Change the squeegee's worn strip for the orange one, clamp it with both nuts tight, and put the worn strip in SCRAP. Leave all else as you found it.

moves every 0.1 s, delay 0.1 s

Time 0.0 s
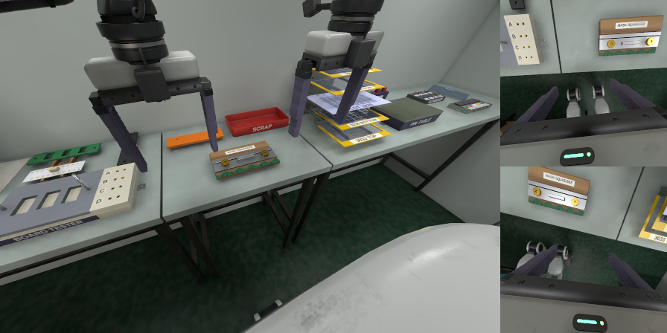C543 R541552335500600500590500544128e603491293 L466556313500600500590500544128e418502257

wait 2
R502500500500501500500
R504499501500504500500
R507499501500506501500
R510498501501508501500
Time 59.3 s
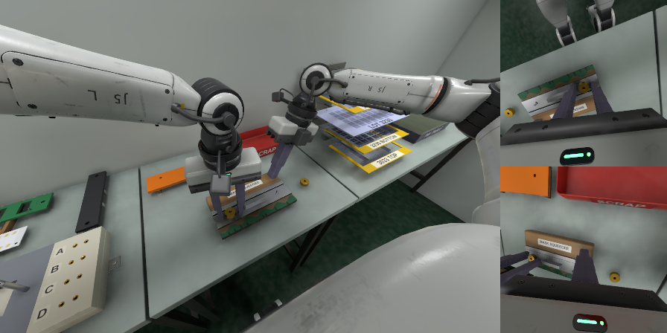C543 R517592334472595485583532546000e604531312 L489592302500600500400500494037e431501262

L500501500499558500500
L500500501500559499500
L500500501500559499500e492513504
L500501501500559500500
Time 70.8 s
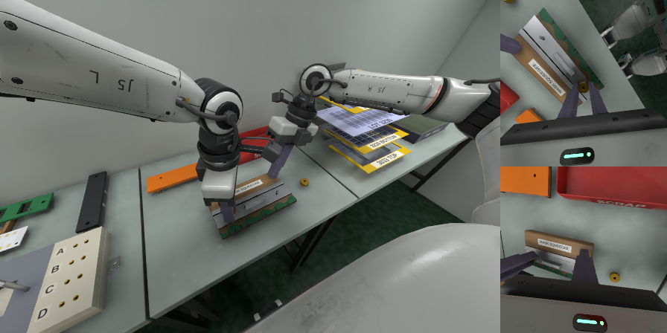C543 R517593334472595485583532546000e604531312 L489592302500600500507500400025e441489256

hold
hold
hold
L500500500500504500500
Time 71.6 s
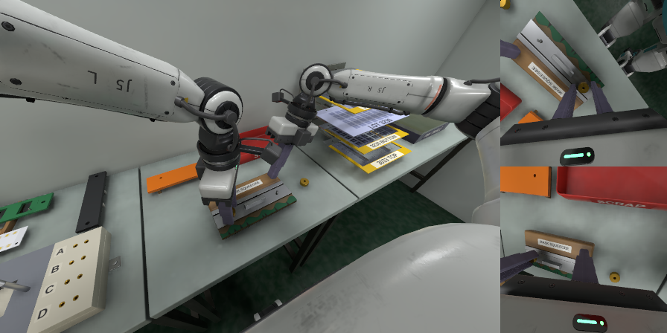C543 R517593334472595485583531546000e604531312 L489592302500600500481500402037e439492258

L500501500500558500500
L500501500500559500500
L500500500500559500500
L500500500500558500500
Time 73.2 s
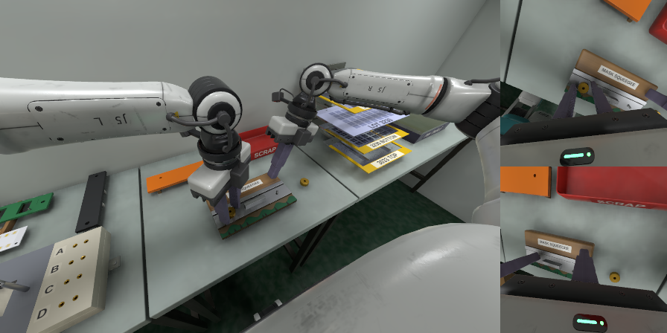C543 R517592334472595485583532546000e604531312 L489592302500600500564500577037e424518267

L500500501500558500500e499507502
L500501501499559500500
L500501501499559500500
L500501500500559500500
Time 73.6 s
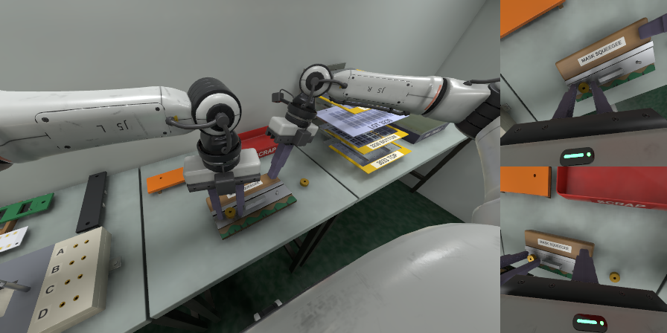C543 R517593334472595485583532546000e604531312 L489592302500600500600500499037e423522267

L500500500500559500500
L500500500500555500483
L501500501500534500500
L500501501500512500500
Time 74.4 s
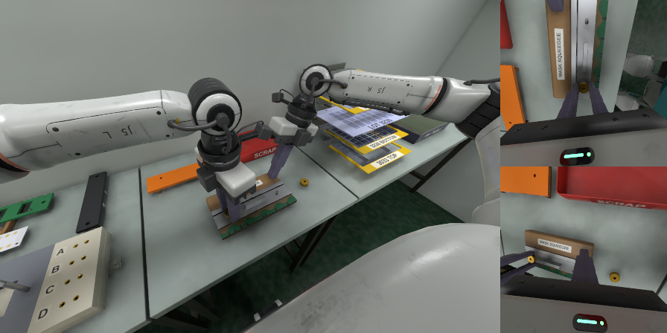C543 R517593334472595485583532546000e604531312 L489592302500600500564500423026e423525268

hold
L500500500500475500500e501493499
L500500500500451500500
L500500500500442500500
L500500500500441500500
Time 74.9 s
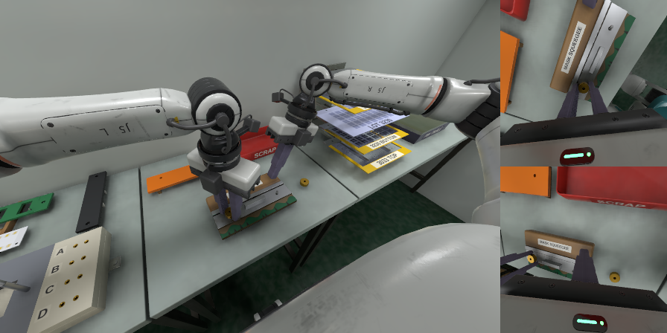C543 R517593334472595485583532546000e604531312 L489592302500600500596500471026e423522267

L500500500500441500500
L500500500499442500500
L500500500499441500500e503489498
L500500500500441501500
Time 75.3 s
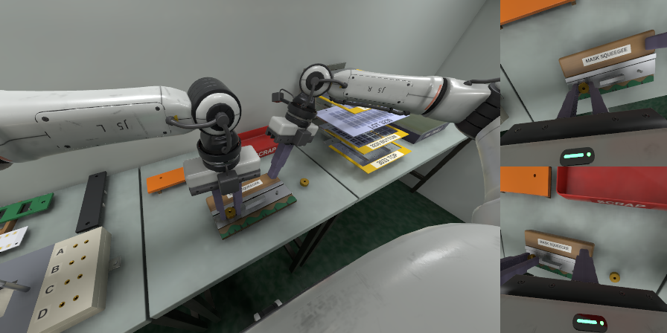C543 R517593334472595485583532546000e604531312 L489592302500600500589500546026e423520267

L500500501500441501500
L500500501500441500500
L500500501500441500500
L500500501500441500500e503487497
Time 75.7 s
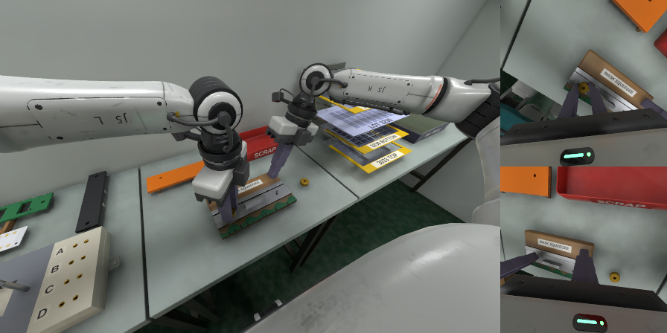C543 R517592334472595485583532546000e604531312 L489592302500600500520500598025e425515266

L500500501500441500500
L500500501500442500500
L500500501500442500500
L500500500500441501500
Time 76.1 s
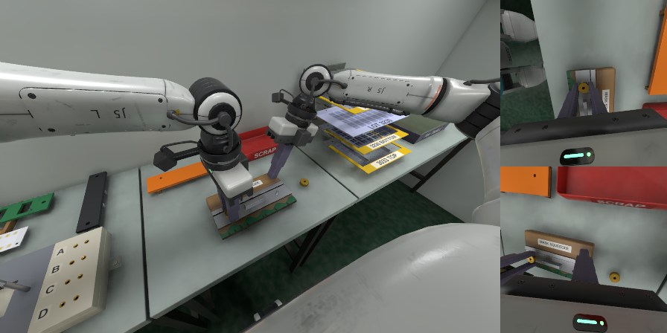C543 R517593334472595485583531546000e604531312 L489592302500600500429501570025e426509265

L500500500500441501500e508483494
L500500500500441501500
L500500500500441501500
L500500500500441501500
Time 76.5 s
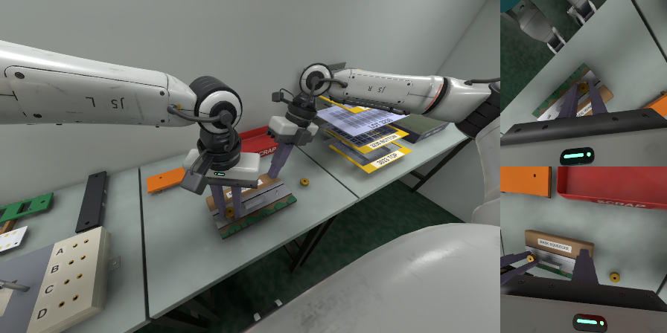C543 R517592334472595485583532546000e604531312 L489592302500600500400500500025e429503263

L500500500500442501500
L500500500500442501500
L500500500500441501500e516482493
L500500500500441500500
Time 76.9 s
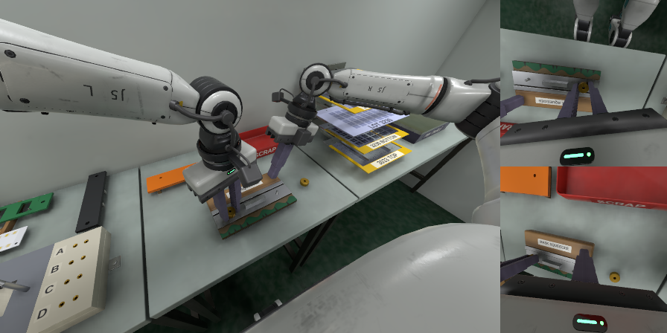C543 R517592334472595485583531546000e604531312 L489592302500600500446500416025e435495259

L500500500500441500500
L500500501500445501513
L500500501500466501500
L500500501500488500500
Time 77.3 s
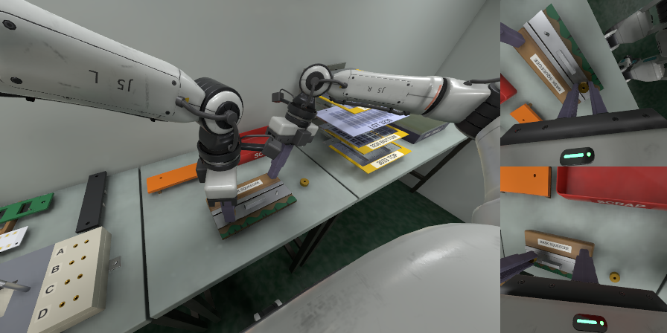C543 R517593334472595485583532546000e604531312 L489592302500600500516500401035e441489257

hold
L500501500500505500500
L500501500499525500500
L500500500499547500500
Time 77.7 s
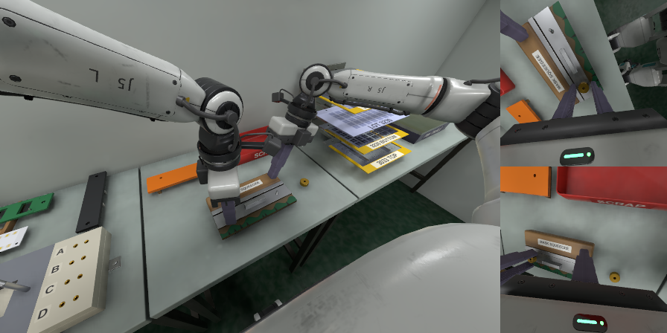C543 R517593334472595485583532546000e604531312 L489592302500600500502500400038e440491257

L500500501500557500500
L500500501500558500500
L500501501500558500500
L499501501500559499500
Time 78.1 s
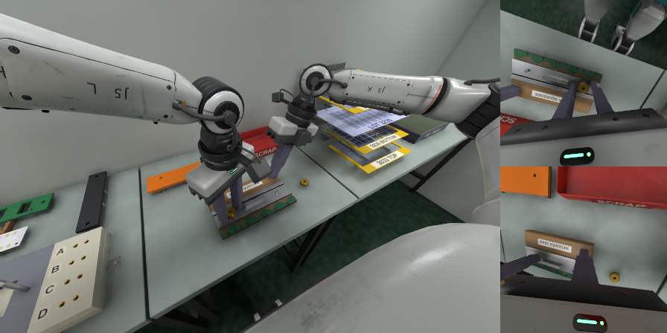C543 R517593334472595485583532546000e604531312 L489592302500600500425500434038e433498261

L500500500500559500500
L500500501500559500500e492513505
L500501501500559500500
L500501501500558500500
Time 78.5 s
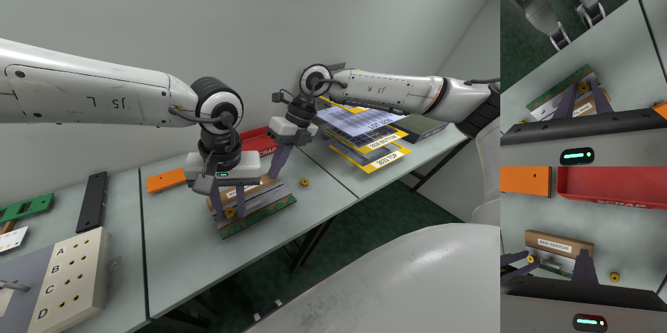C543 R517593334472595485583532546000e604531312 L489592302500600500400500506038e430503263

L500500500500558500500
L500500500499559500500
L500501501499559500500
L500501501500558500500e496511503
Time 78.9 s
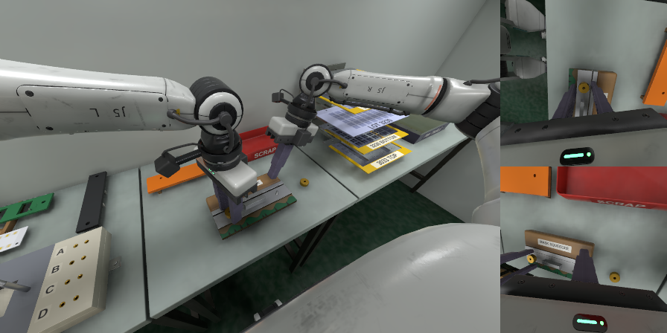C543 R517593334472595485583532546000e604531312 L489592302500600500441500581038e426509265

L500500500500558499500
L500500500499559500500
L500501501500559500500
L500501500500559500500
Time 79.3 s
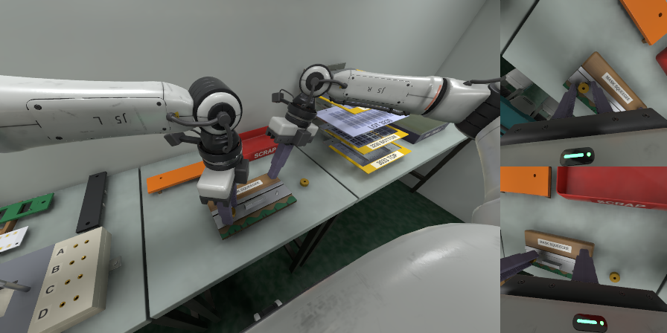C543 R517593334472595485583531546000e604531312 L489592302500600500525500597038e424515266

L499500500500559500500e500507502
L500500501499559500500
L500500501499558500500
L501501500500558500500
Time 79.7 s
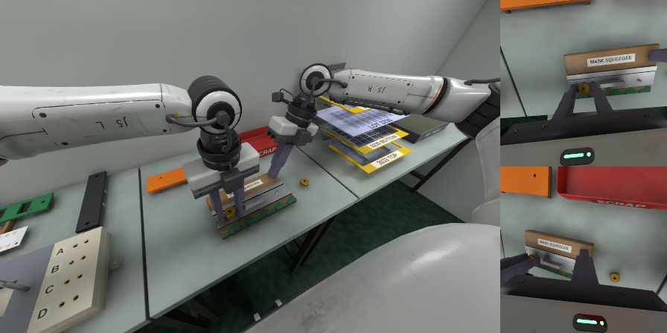C543 R517592334472595485583532546000e604531312 L489592302500600500591500542038e423519267

L500501500500559500500
L500501500500559500500
L500500501500559500500
L500500501500555500463e501502501
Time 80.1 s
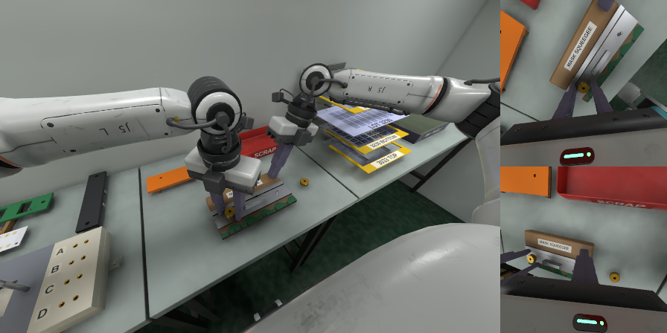C543 R517592334472595485583532546000e604531312 L489592302500600500584500446038e423524268

L500500501500534500500
L500501501500512500500
hold
hold
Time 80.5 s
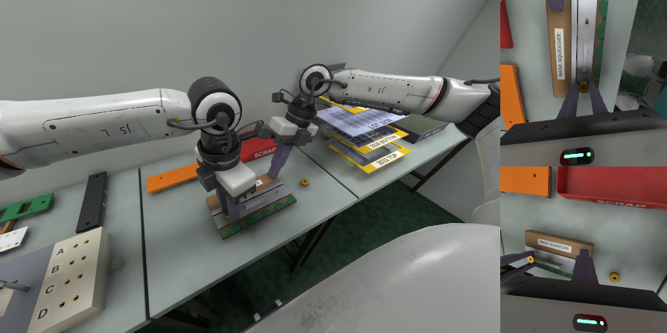C543 R517593334472595485583531546000e604531312 L489592302500600500564500423026e423524268

hold
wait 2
L500500501500475500500
L500500501500451500500
L500500501500442500500
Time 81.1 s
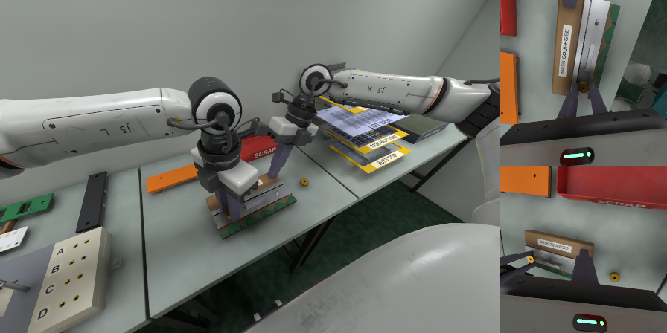C543 R517593334472595485583531546000e604531312 L489592302500600500582500442025e423524268

L500500501500441500500
L500500501500441500500
L500500501500441500500
L500500501500441500500e502489498
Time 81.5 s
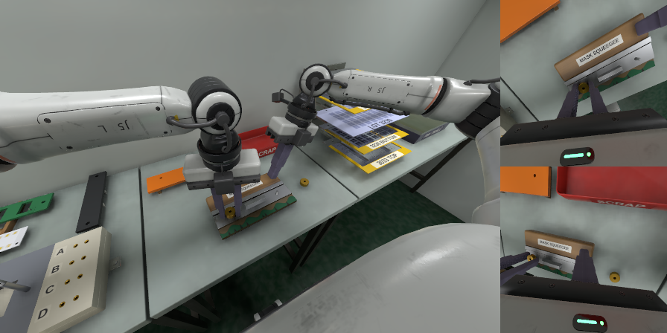C543 R517593334472595485583531546000e604531312 L489592302500600500597500526025e423521267

L500500501500442501500
L500500501500442501500
L500500501500441500500
L500500500500441500500
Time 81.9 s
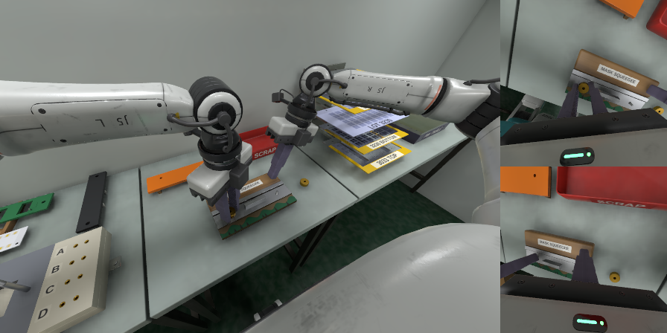C543 R517593334472595485583531546000e604531312 L489592302500600500531500595025e424516266

L500500501500441500500e505486497
L500500501500441500500
L500500501500441501500
L500500501500441501500
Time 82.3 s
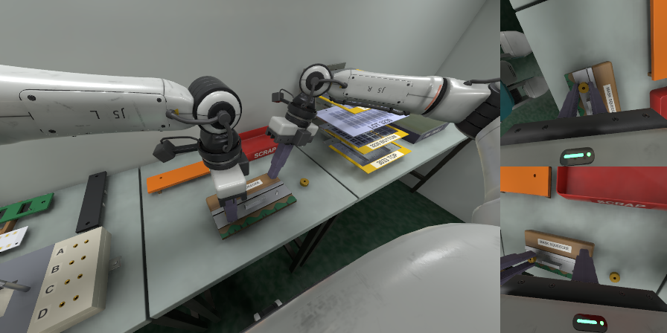C543 R517593334472595485583532546000e604531312 L489592302500600500455500589024e425511265

L500500501501441500500
L500500501501441501500
L500500500500442501500
L500500500500442500500e509483494
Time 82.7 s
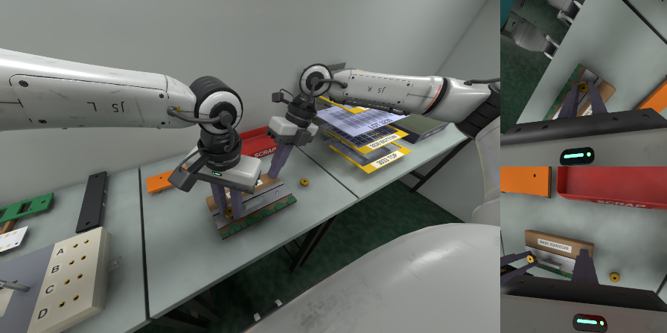C543 R517593334472595485583532546000e604531312 L489592302500600500402500522024e428506264

L500500500500441500500
L500500500500441500500
L500500501500441500500
L500500501500441500500
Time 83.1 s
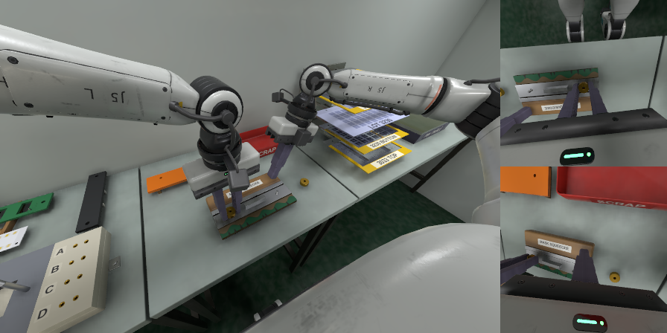C543 R517593334472595485583532546000e604531312 L489591302500600500429500430024e433497260

L500500501500442500500
L500500500500442500500
L500500500500445500500
L500499501500466500500
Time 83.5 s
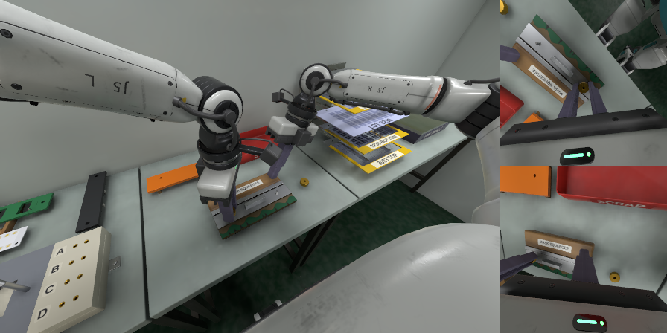C543 R517593334472595485583532546000e604531312 L489591302500600500497500400024e437492258

L500498501499488500500
L500496501
L500494500500500500500
L500493500
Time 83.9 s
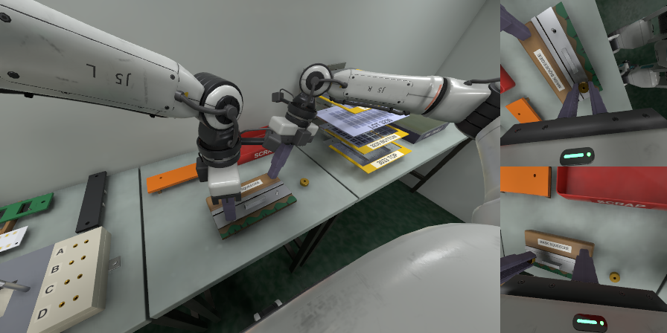C543 R517592334472595485583532546000e604531312 L489590302500600500518499402024e440490257

L500494500
L500496501
hold
hold
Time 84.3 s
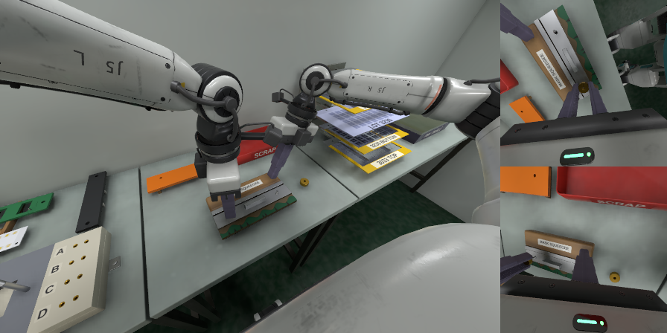C543 R517593334472595485583532546000e604531312 L489588302500600500518500402024e440489256

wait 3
L500501500
hold
L500501501
hold
hold
R500501500 L494496497500506500500
R500494500500501500500 L487493494500514500500
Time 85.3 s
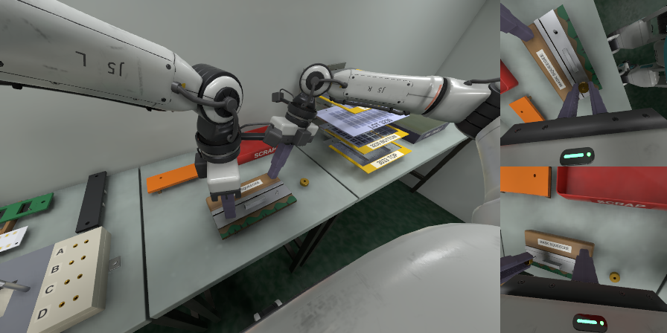C543 R517592334472595485583532546000e604531312 L488587302500600500514500401024e438489255

R499482498500503499500 L476493488500526500500
R498472496499507498500 L467496481499537500500
R495473491497516494500 L459499477499546500500
R491478485495527491532 L455501476500550500500e450506479
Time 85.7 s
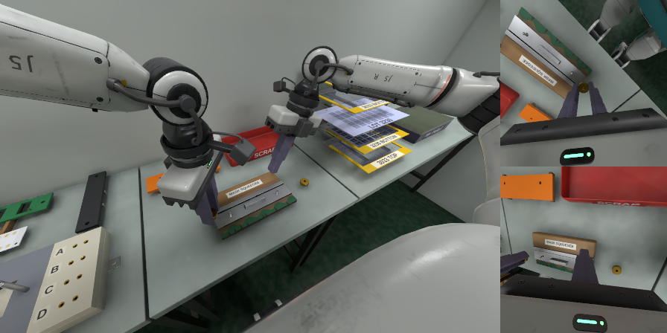C543 R516583332475596486590529534000e603528312 L475586294500600500463500407024e422489250

R488486480495537488500 L459506477500546500500
R487494476495544487500e481481508 L466511481499539501500
R486499476496548488500e477476507 L475517487499529501500
R486500475498549488500e474472506 L484521491500519500500
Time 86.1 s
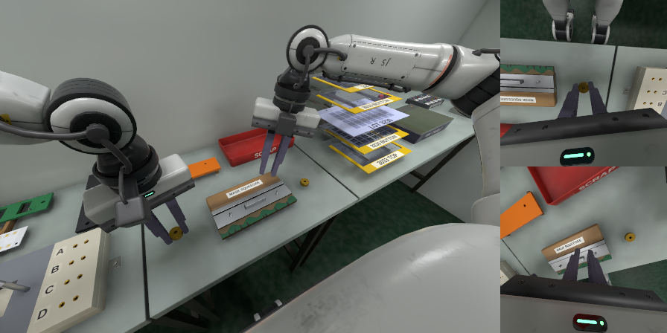C543 R512579323485598492597514481030e597522315 L461589287500600500420500440024e408493243

R487501475499548489500 L491521495500510500500
R487501477501545491500 L496519498
R490502482501537493500 L499515500
R493503487501526496500 L500510500500500500500
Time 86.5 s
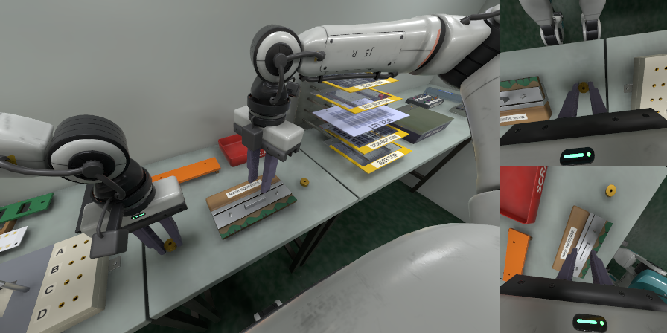C543 R506580312498600499560500420032e582510318 L458598285500600500413500451024e404498244

R496507493501515498500 L501505500
R498512497500507499500 L501502500
R499513499e498501501
R500509500 L501502500500500500522
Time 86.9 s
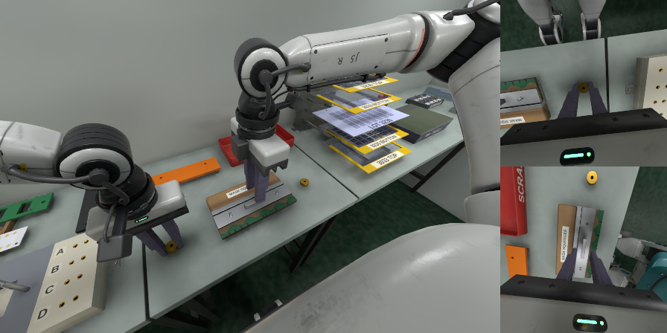C543 R505583310501600500548500412032e579509319 L457599285500600500412500452024e404498245

R500504501
hold
hold
hold
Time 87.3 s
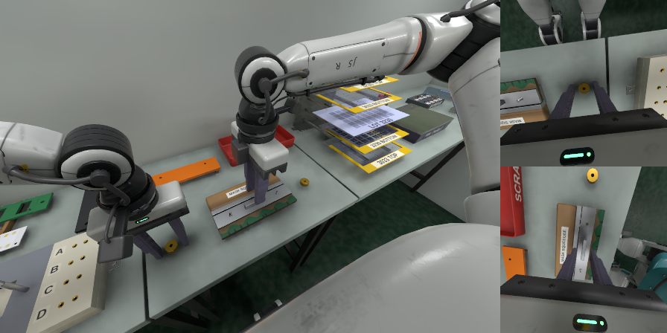C543 R505585310500600500548500412032e579509318 L458600285500600500412500452046e404498245

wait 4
L500499500
hold
hold
R500501500 L500499500
R500503499 L500497500
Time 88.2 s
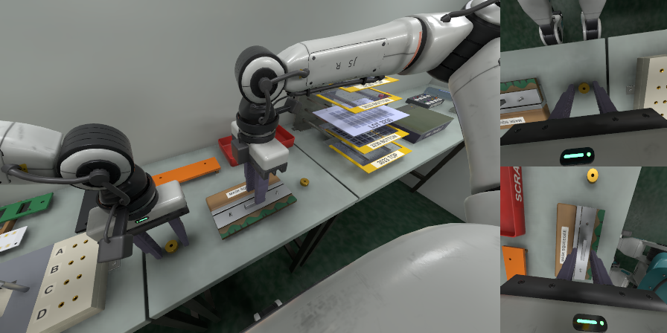C543 R505585310500600500548500412032e579509318 L458599285500600500412500452046e404498245

R501507499500499500500 L500493500
R501511499 L500487500
R500514499 L499481500
R500513500 L500479500
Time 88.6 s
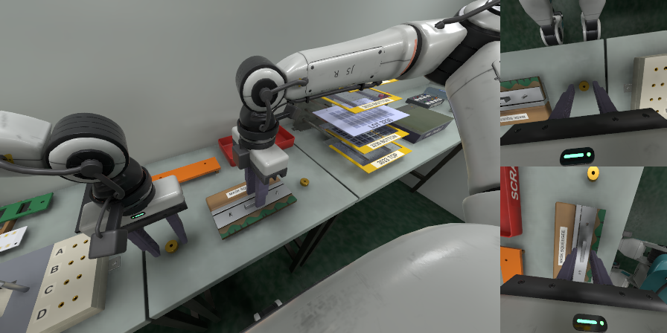C543 R505588310500600500549500413032e579510319 L458595285500600500412500452046e404497243

R500510500 L500479500
R500506500 L500485500
R500503500 L500491500
L500496500
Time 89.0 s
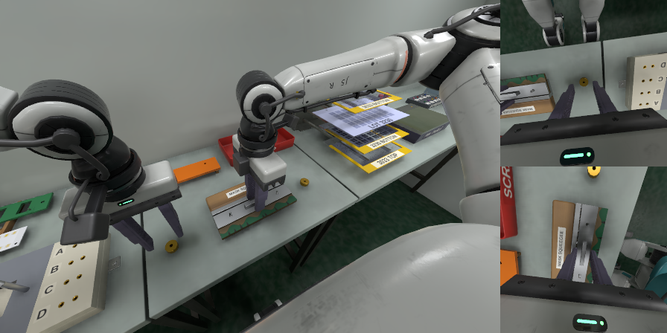C543 R505592310500600500549500413032e578512320 L458587285500600500412500452046e403494240

R500501500
hold
R500500500500500500468
hold
hold
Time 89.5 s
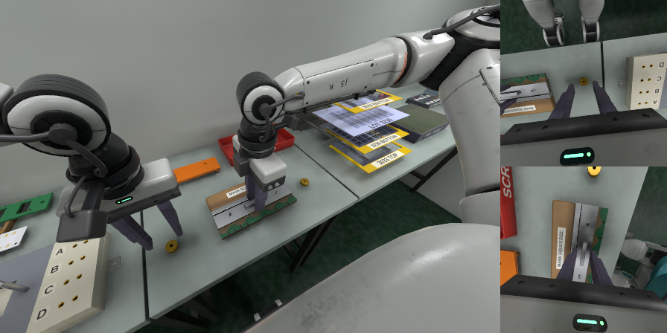C543 R505592310500600500549500413032e578512320 L458587285500600500412500452046e403494240

hold
hold
hold
hold
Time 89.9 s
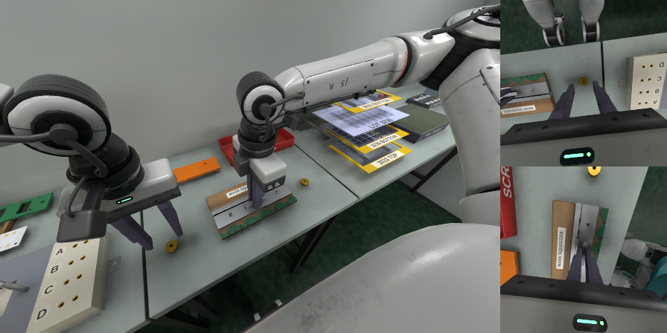C543 R505592310500600500549500413009e578512320 L458587285500600500412500452046e403494240

hold
R500497500
R500493500
R500487500
R499483500 L500500500500500500460
R498483503 L500500500500500500460
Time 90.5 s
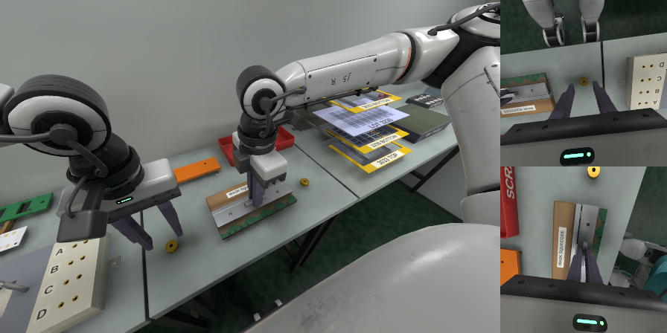C543 R505589310500600500549500413009e579511319 L458587284500600500412500452046e403494240

R495487508 L500499500500502500460
R489493520 L500494499500513500464
R483498533e485499504 L501489498500526500500
R477500542 L501490497500540500500
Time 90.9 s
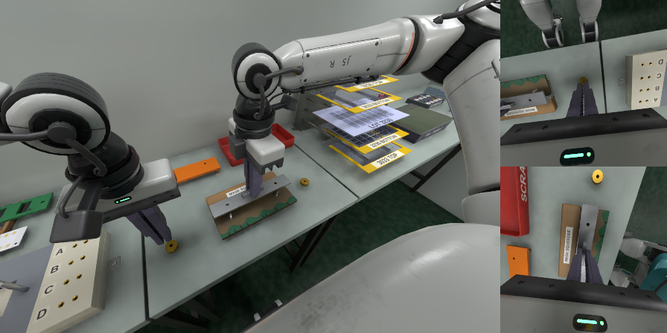C543 R501584316500600499549499413009e575510320 L458585284500600500407500464002e402495239

R475501545 L502493496500551499500e492509500
R479507538 L502496496499557499500
R485514527 L502498496500558500500
R492521515 L503500496500557500500
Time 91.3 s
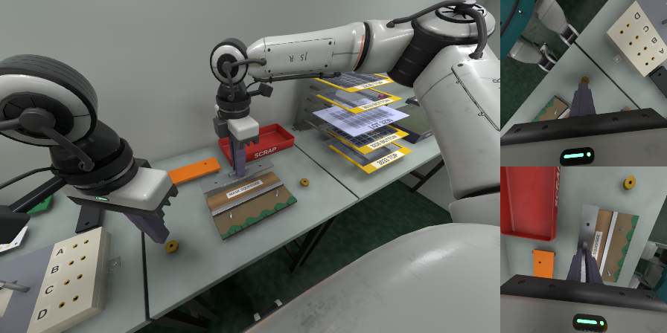C543 R492586333501600499549499413009e565513323 L458582283500600500408500539000e398500240

R497524506 L503501496500557500500e495513504
R500521501 L502501496499558500500e496512504
R500516500 L502500496500558500500e496512504
R500510500 L502500496500557500500e495513504
